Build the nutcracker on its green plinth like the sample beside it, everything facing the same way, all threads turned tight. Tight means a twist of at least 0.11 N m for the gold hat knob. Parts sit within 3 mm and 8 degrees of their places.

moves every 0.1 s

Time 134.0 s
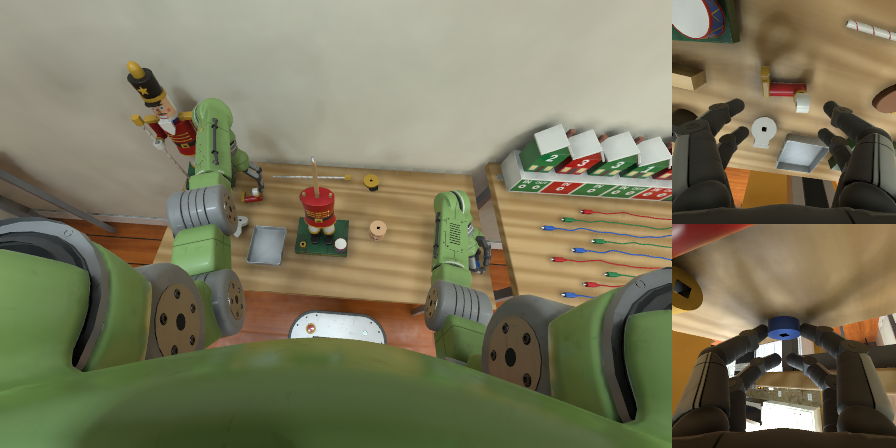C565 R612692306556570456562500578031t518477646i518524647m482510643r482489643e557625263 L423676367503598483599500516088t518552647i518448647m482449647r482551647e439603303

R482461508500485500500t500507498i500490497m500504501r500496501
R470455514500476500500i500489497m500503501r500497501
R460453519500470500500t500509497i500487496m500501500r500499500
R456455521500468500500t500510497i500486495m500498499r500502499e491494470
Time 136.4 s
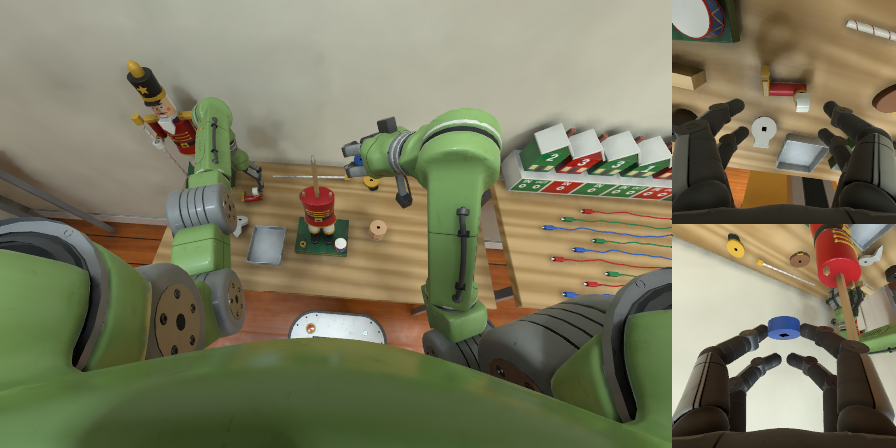C565 R510596336464570561414500449031t518477646i518524646m482510642r482489643e549610249 L423676367503598483599500516088t518552647i518448647m482449647r482551647e440602304

R449463492499468500500
R452469492500472500500
R464485494500479500500
R476500495500487500500
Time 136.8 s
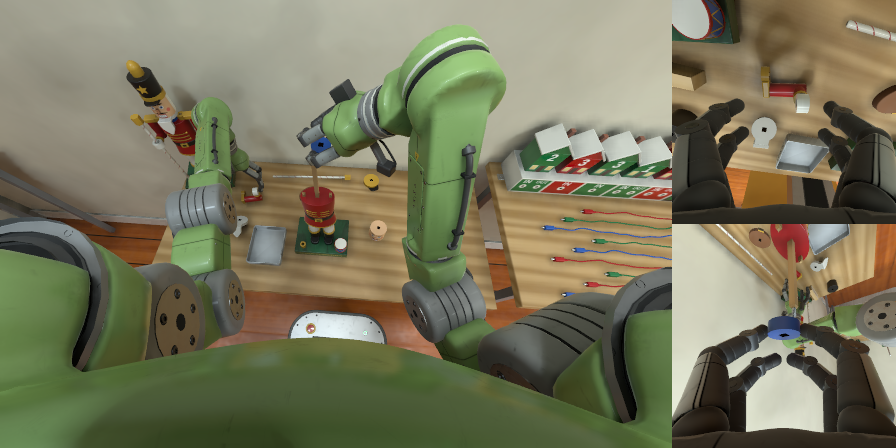C565 R490584332444571543440501420031t518477646i518524646m482510642r482489643e542604265 L423676367503598483599500516088t518552647i518448647m482449647r482551647e440602303

R489505496499494501500
Rt500506498i500490497m500504501r500496501
Rt500504499i500494499m500507503r500492503
R502501500500500500500r500493502
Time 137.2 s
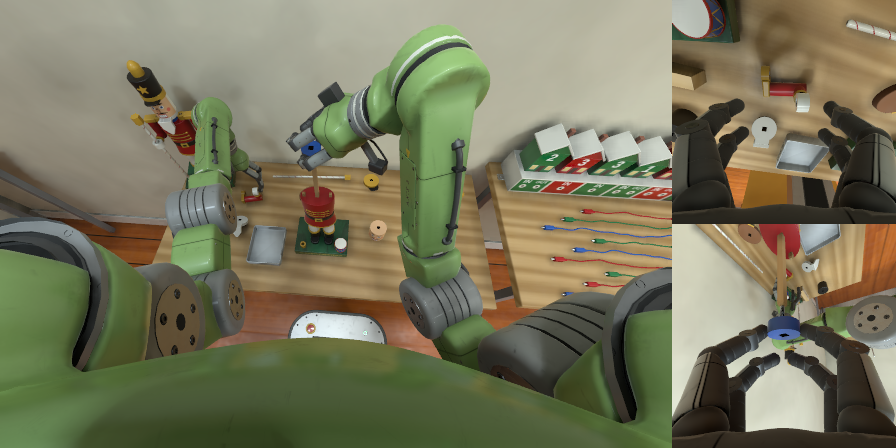C565 R487586332441571539445500417032t518476646i518524646m482513643r482486644e541604266 L423676367503598483599500516088t518552647i518448647m482449647r482551647e440602303

hold
hold
R501501499
R501504499
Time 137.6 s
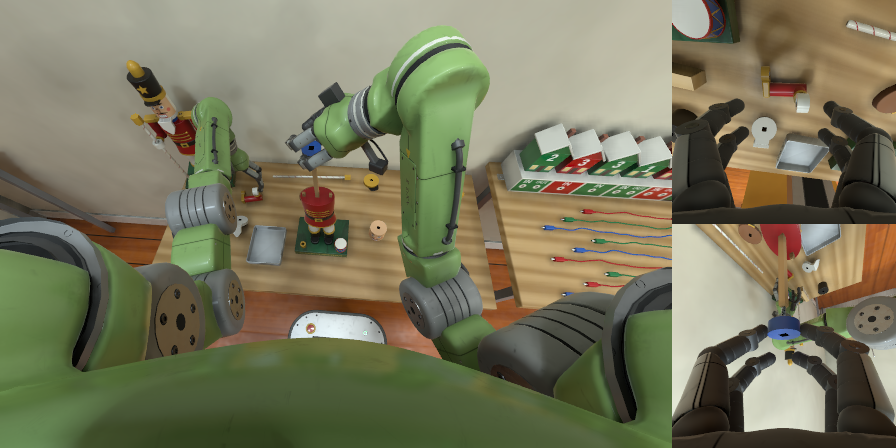C565 R487586332441571539445500417032t518476646i518525647m482517645r482482645e541604266 L423676367503598483599500516088t518552647i518448647m482449647r482551647e440602303

R501506499e499509503 Le500499501
R501506499
R501506499
R501506499
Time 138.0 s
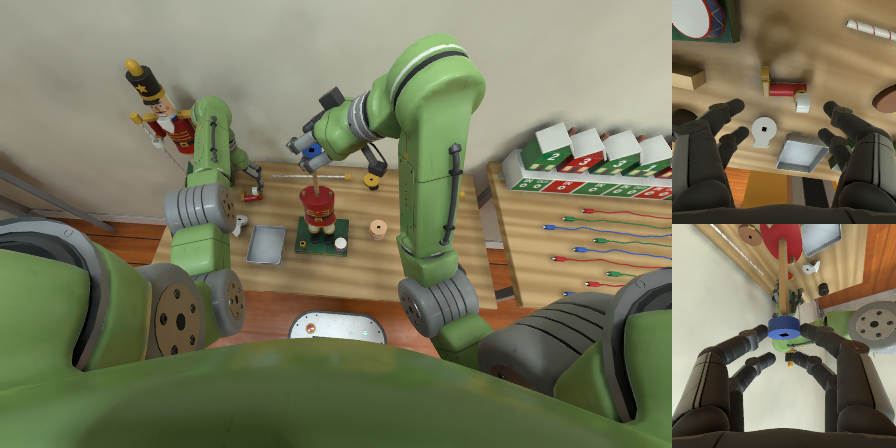C565 R487588332441571539445500417032t518476646i518525647m482517645r482482645e541606266 L423675367503598483599500516088t518552647i518448647m482449647r482551647e440601303

R501507498
R501506498
R501506499
R501506499
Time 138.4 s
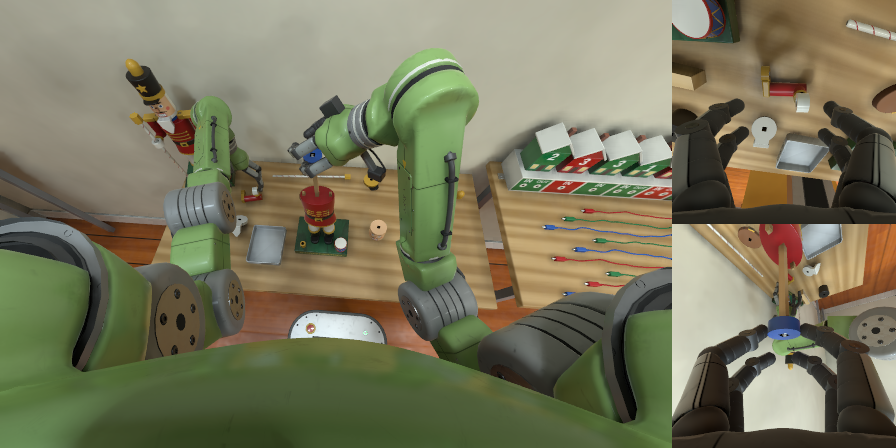C565 R487591332441571539445500417032t518476646i518525647m482517645r482482645e542609265 L423675367503598483599500516088t518552647i518448647m482449647r482551647e440601303

R501507499500499500500
R501510499
R501514499500498500500
R501518498500497501500
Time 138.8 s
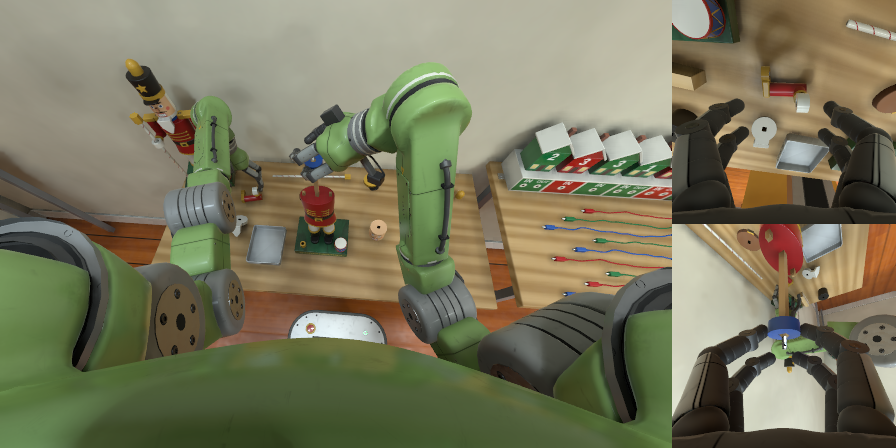C565 R487595332440571538446500416032t518476646i518525647m482517645r482482645e542612264 L423675367503598483599500516088t518552647i518448647m482449647r482551647e440601303

R501526499
R501532499501499500500
R500534499
R500535498
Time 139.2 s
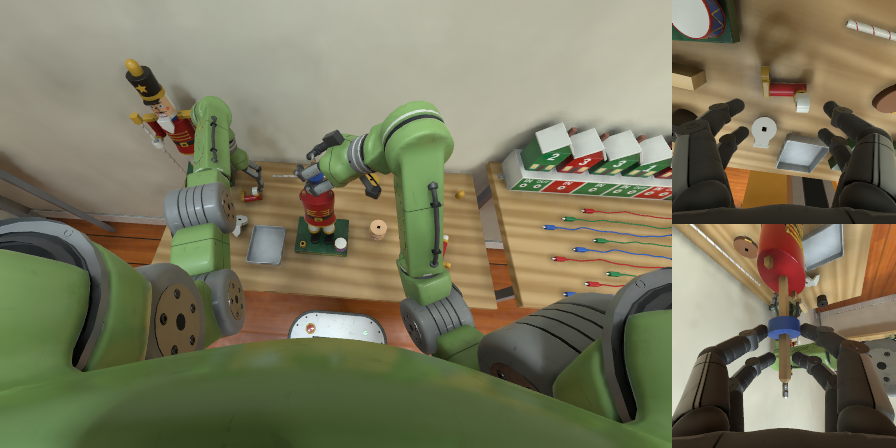C565 R487608332439570537448500415032t518476646i518525647m482517645r482482645e544620259 L423675367503598483599500516088t518552647i518448647m482449647r482551647e440601303

R501533498
R501529499
R501520499
R501513499
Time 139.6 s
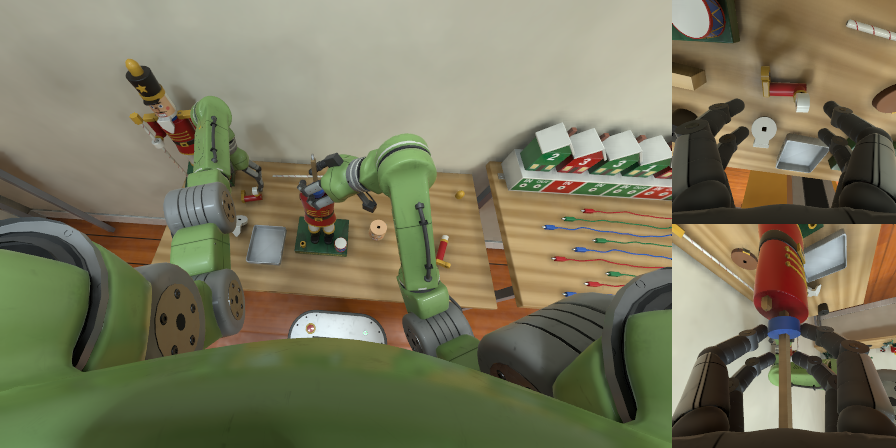C565 R487620332439570537448500415032t518476646i518525647m482517645r482482645e547626254 L423675367503598483599500516088t518552647i518448647m482449647r482551647e440601303

R501509499
R500506499
hold
R501500499
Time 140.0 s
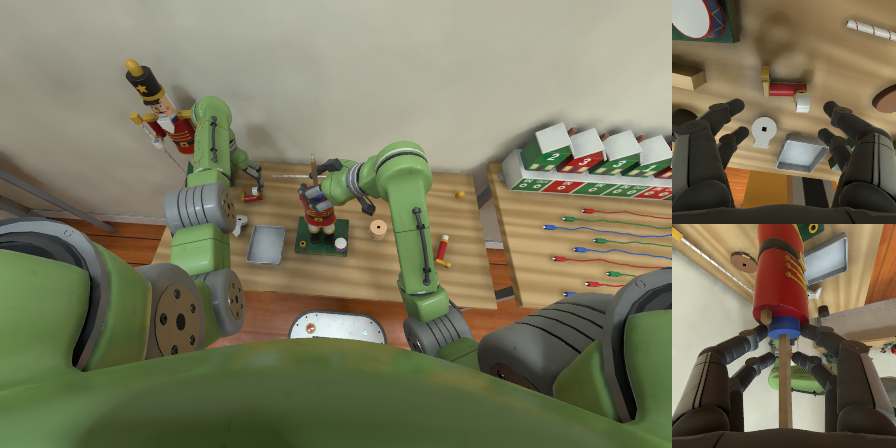C565 R487623332439570537448500415032t518476646i518525647m482517645r482482645e547627253 L423675367503598483599500516088t518552647i518448647m482449647r482551647e440601303

Ri499493498
Ri499493498
Rt500504499i499494498m500499499r500501500 L501500499
Rt500501500i500498500m500499500r500501500 L501507498
R501499499t500499500i500501500m500501500r500499500 L501516496
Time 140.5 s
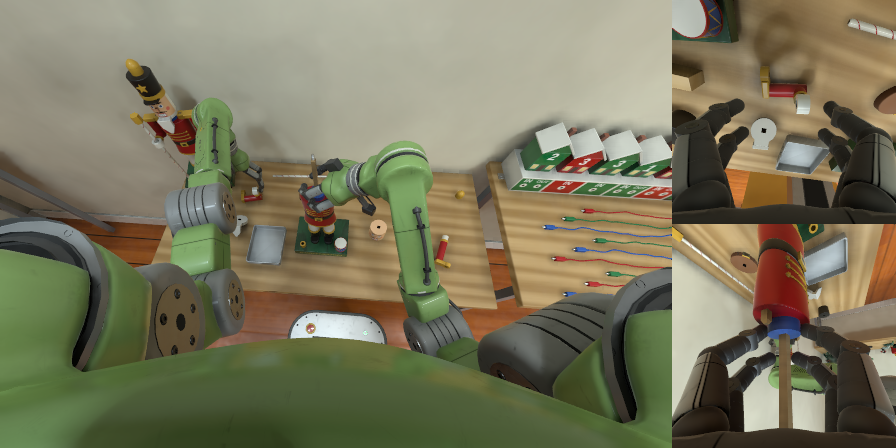C565 R487623332439570537448500415033t518476647i518525647m482516645r482482645e547627253 L423677367503598483599500516088t518552647i518448647m482449647r482551647e440602303

Rt500499500i500501500m500502500r500498500 L501522495
R500499499t500498500i500502500m500503500r500497500 L502524494
Rt500497500i500502500m500504500r500496500 L501524494
Rt500494500i500506500m500508501r500492501 L501524495500501500500t500495500i500502500m500502500r500497500
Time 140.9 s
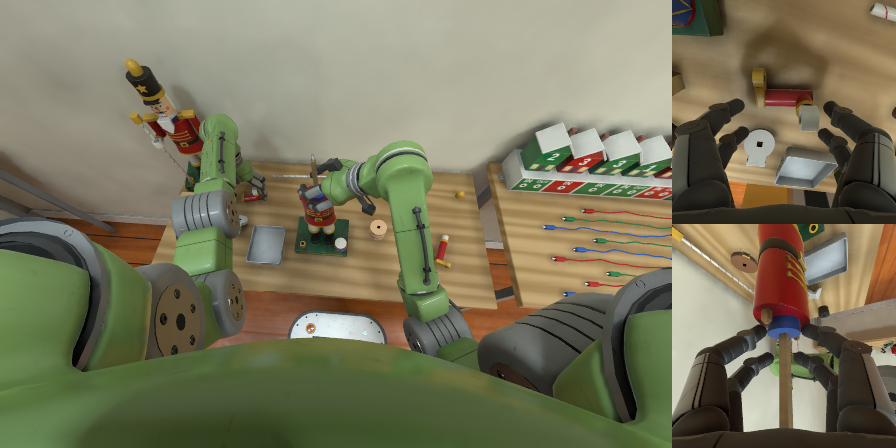C565 R487623332440570537448500415039t518473647i518528647m482520645r482478645e547627253 L424688364503598482599500516088t518552647i518448647m482449647r482551647e440606303

Rt500496500i500504500m500510501r500491501 L501520496t500489500i500508500m500508500r500491500
R503498498m500509501 L502516496t500487500i500511500m500512500r500488500
R512496493m500506501r500496501 L501509497t500492500i500512500m500512500r500488500
R524494488t500498500i500502500m500505501r500496501 Lt500496500i500510500m500505500r500495500
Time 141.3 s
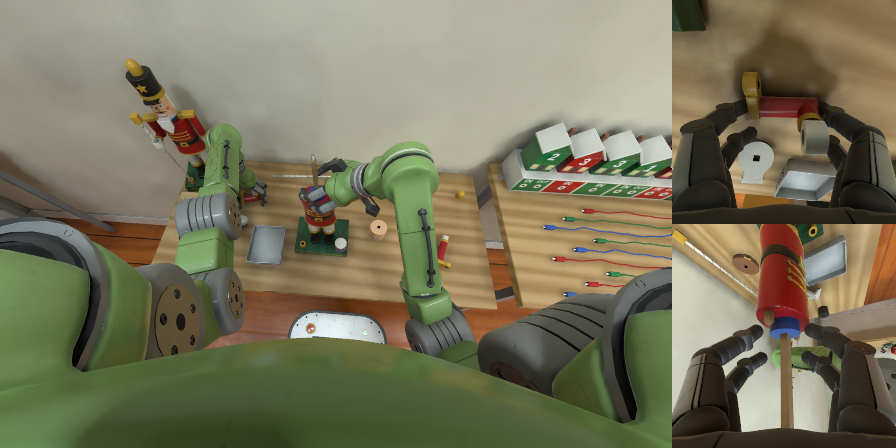C565 R490622330439570537448500415045t518469647i518531647m482530646r482471646e548627251 L424694363503598482599500515069t518541647i518456647m482460647r482539647e440609303

R540497489499499498500t500492500i500507500m500509501r500491501 Lt500509500i500499500m500505500r500495500
R553504495498499495500t500487500i500512500m500513500r500486500 Lt500503500i500505500m500505500r500496500
R559515508496498493500t500484500i500516500m500517500r500483500 Lt500495499i500512499m500513498r500488498
R558524519496498492500t500483500i500518500m500518500r500482500 Lt500484498i500523496m500521495r500479495
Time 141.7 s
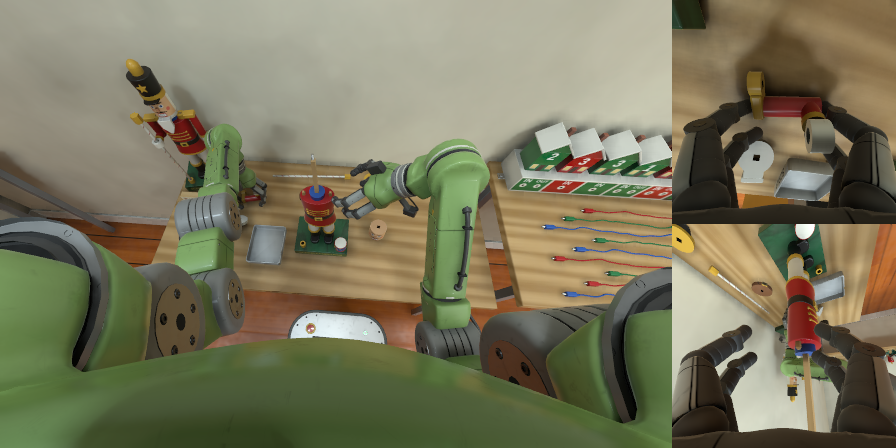C565 R512625331444576533450500414074t518454647i518545647m482545647r482455647e550625248 L424693364503598482599500516068t518544647i518460647m482469646r482531646e440609303

R556528526496498491500t500483500i500519500m500519500r500482500 Lt500485498i500522496m500519496r500481496
R556529527496498490500t500485500i500518499m500518499r500482499 L501497500t500482497i500525495m500515496r500485496
R556529527496498489500t500489500i500513499m500513499r500487499e504496516 L502485499501501500500m500507499r500493499e503507492
R556530527495499489500t500492499 L504471499504504502500t500486499i500521497m500500501r500500501
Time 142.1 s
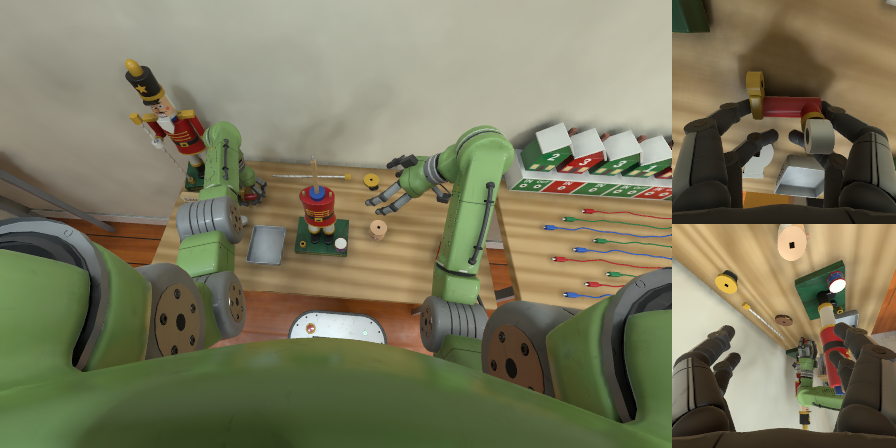C565 R535638342453584527453502412113t518436647i518565647m482565647r482435647e553622256 L424690363502599484599500514066t518543646i518461647m482486642r482513642e440610301

R555529526495498488500 L509456500509510505500t500489499i500516498m500493503r500507503
R556528527495498488500t500498500 L516445502513516508500t500492500i500513499m500490503r500509503
R556529527496498488500m500501500r500499500 L522439503516521511500t500494499i500510499m500490502r500510502
R556529528496498489500 L525437503518523513500i500509499m500492501r500508501
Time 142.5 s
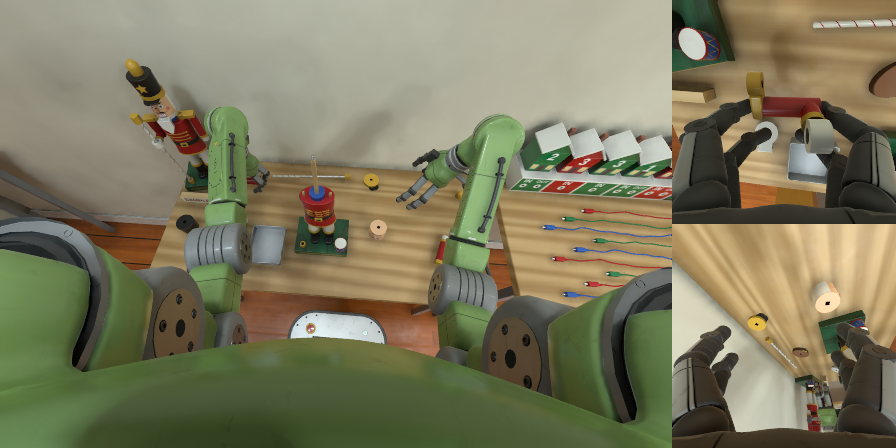C565 R558651354466592519456502410117t518433647i518566646m482567646r482433646e558620271 L431667366488599505599513491068t518544646i518460647m482476645r482523645e447611288

R555529528495498489500 L526439503519524514500t500493500i500511499m500497501r500503501
R554529528495498489500 L525441504519524515500t500489499i500516497m500504499r500496499
R552528526496499489500 L523444504519524516500t500485498i500522496m500511497r500489497
R547525524497499490500 L522446504519523516500t500484498i500523496m500511497r500489497
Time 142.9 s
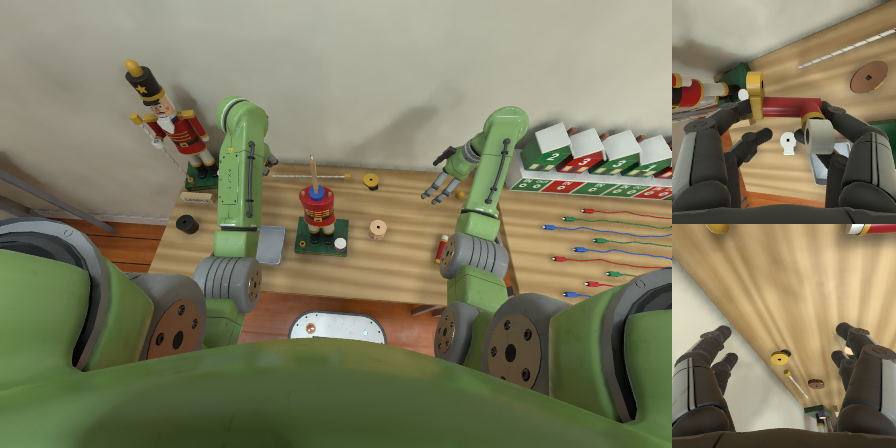C565 R580663365478597510459500409117t518433647i518566646m482567646r482433646e566619286 L440643368474589538586539466067t518543646i518461647m482481644r482519643e452613273

R538520519498499492500 L522447503519523517500t500486499i500520497m500505499r500495499
R527514513499499494500 L522447504520522517500t500489499i500517498m500497501r500502501
R515507507 L523448504521521518500t500491499i500513498m500492502r500507502
L524448504521520519500t500493500i500511499m500491502r500509502
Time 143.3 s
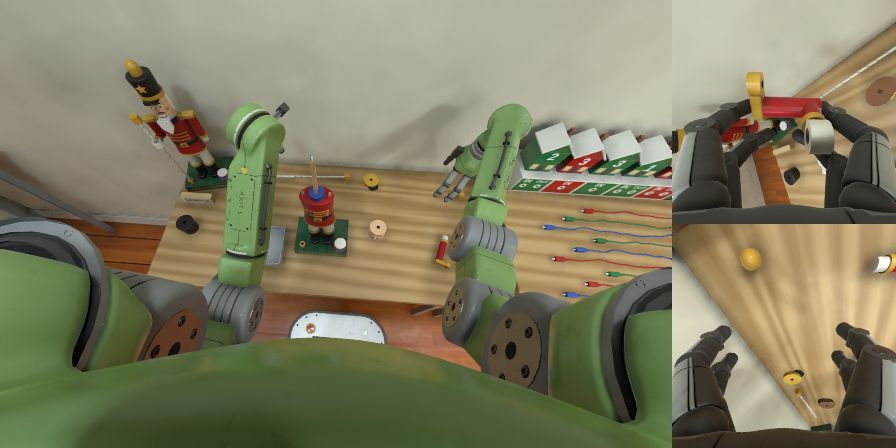C565 R589669370483598508461501408117t518433647i518566646m482567646r482433646e571616294 L448623371471569566563565459067t518543646i518460647m482481644r482518644e454616262

L526449505521519520500t500494500i500509499m500492502r500508502
L528447507522518521500t500493500i500510499m500496501r500504501
L530446508523516521500t500489499i500515498m500503499r500497499
L531446508523515521500t500485498i500521496m500511497r500490497
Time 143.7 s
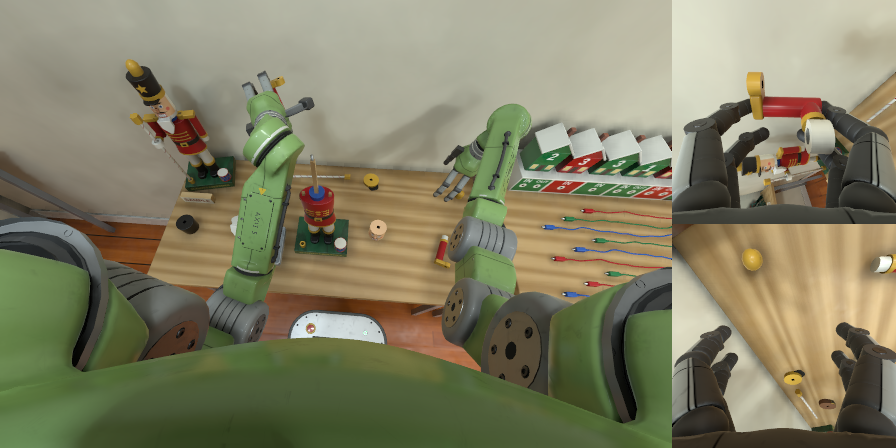C565 R590668370484598509460502408117t518433647i518566646m482567646r482433646e571617294 L460600374475538589531590471067t518544647i518460647m482475645r482524645e455620258

L531447508522512519500t500483498i500523496m500512497r500489497
L529449507521510517500t500485498i500522496m500507498r500494498
L524459506516507513500t500488499i500518497m500499500r500501500
L517471504511504509500t500491499i500514498m500493502r500507502
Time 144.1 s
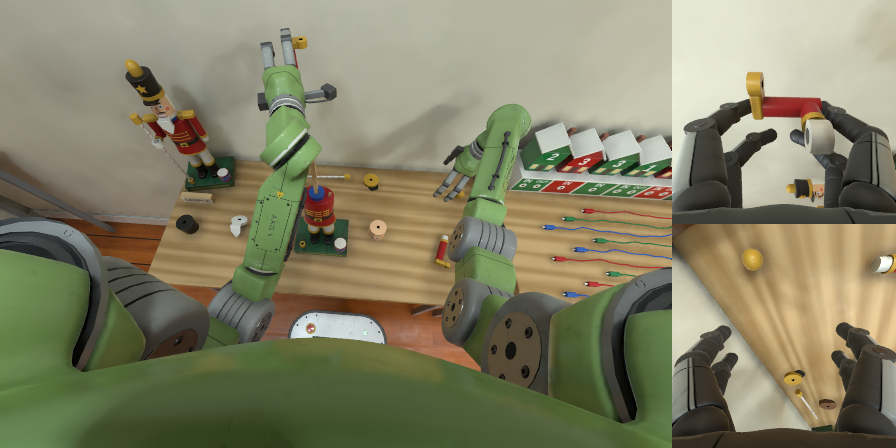C565 R589669370484598509460502408117t518433647i518566646m482567646r482433646e571617294 L473578378484505599503600496067t518543646i518461647m482484643r482516643e457622260

L509484502506502505500t500493500i500511499m500490503r500509503
L502494500503501502500t500494500i500509499m500491502r500509502
Re500498501 L499499499t500493500i500510499m500495501r500505501e502506504
Lt500489499i500514498m500502499r500498499
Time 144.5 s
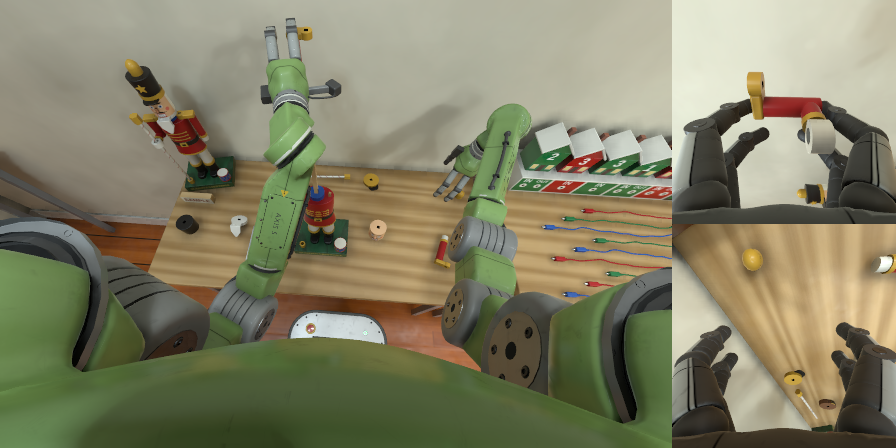C565 R589668370484598509460502408117t518433647i518566646m482567646r482433646e571616294 L475575379485500599500600500068t518544647i518461647m482474645r482525645e458622262

Lt500485499i500520497m500509498r500491498
Lt500482498i500525495m500513496r500487496
Lt500483498i500524495m500509497r500491497 B493502500
Lt500486499i500520497m500501500r500499500 B481507500
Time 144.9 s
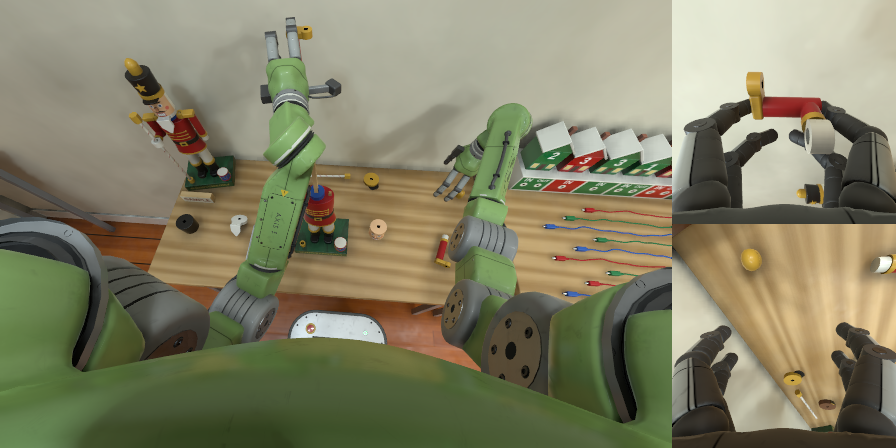C565 R589669369484598508460501408117t518433647i518566646m482567646r482433646e570616293 L474576378485501599500600499066t518543647i518461647m482486642r482514642e458623262

Lt500489499i500516498m500494502r500506503 B468513500
Lt500492499i500512498m500490503r500510503 B456517500
Lt500493500i500510499m500490503r500509503 B447520500
Lt500494500i500509500m500492502r500507502 B442522500
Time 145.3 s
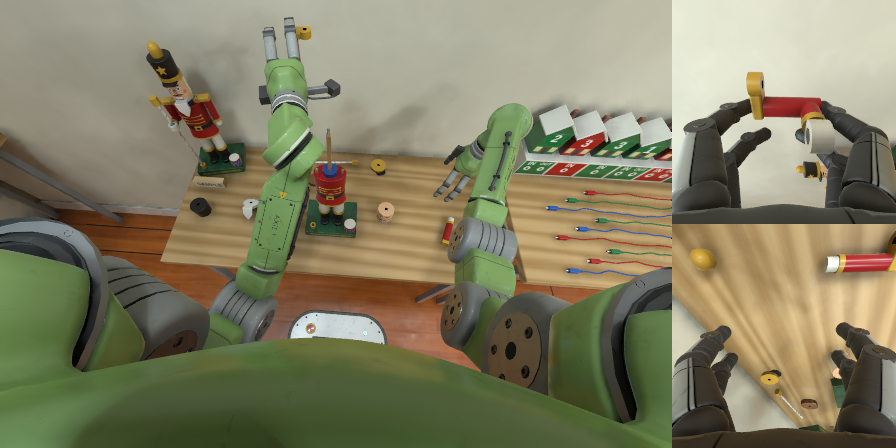C565 R589668369484598509460502408117t518433647i518566646m482567646r482433646e572616295 L474575378485500599500600500068t518544647i518460647m482476645r482523645e459623264

Lt500492499i500512498m500499500r500501500 B442523500
Lt500488499i500517497m500506498r500495498 B444522500
Lt500485498i500521496m500510497r500491497 B450519500
B458516500
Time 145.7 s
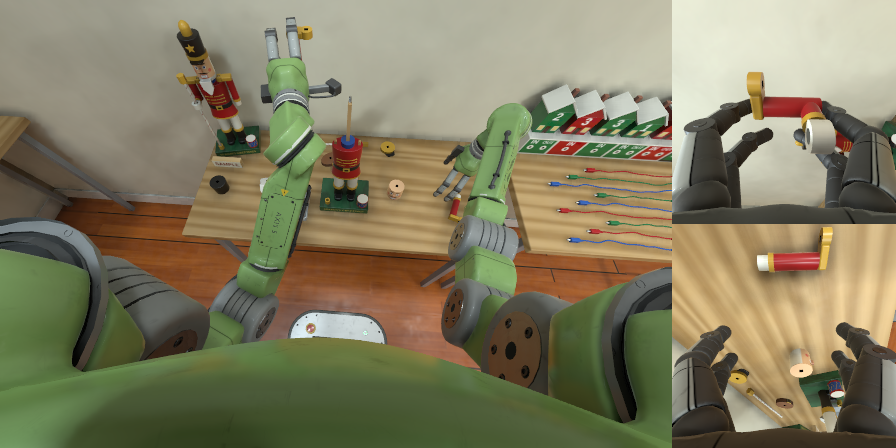C565 R590668371484598509460502408117t518433647i518566646m482567646r482433646e572616297 L475575379485500599500600500067t518543647i518461646m482481644r482519644e459623266

Lt500486499i500519497m500503499r500497499 B469512500
Lt500489499i500516498m500497501r500502501 B482507500
Lt500492500i500512499m500493502r500507502
Lt500493500i500510499m500492502r500508502
